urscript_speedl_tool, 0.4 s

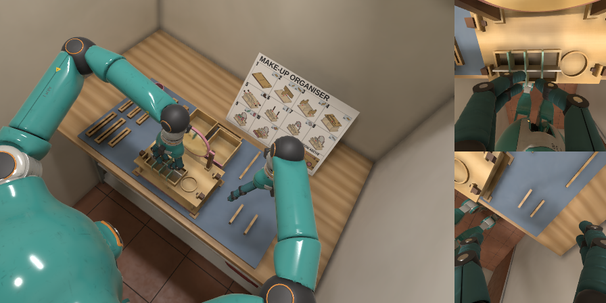R 230 774 350, 1 100 -1, 99 0 12, 126, tips 0 -81 142, 12 80 143, -12 79 144. L -37 855 480, -7 100 3, 78 8 -63, 16, tips 0 16 145, 12 -15 146, -12 -20 148. Base. Camera 1020, 15 84 53, 98 -17 0

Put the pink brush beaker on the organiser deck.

speedl(in_tool([0.000, 0.000, 0.000, 0.00, 0.00, 0.00]), a=5) # right
rq_move(0) # right
set_thumb([0.000, 0.000, 0.000]) # right
set_index([0.000, 0.000, 0.000]) # right
set_middle([0.000, 0.000, 0.000]) # right
speedl(in_tool([0.102, -0.208, 0.023, -0.04, 0.05, 0.55]), a=5) # left
rq_move(135) # left
set_thumb([0.000, 0.050, 0.000]) # left
set_index([0.000, -0.051, 0.000]) # left
set_middle([0.000, -0.045, -0.002]) # left
set_base([0.000, 0.000, 0.000])
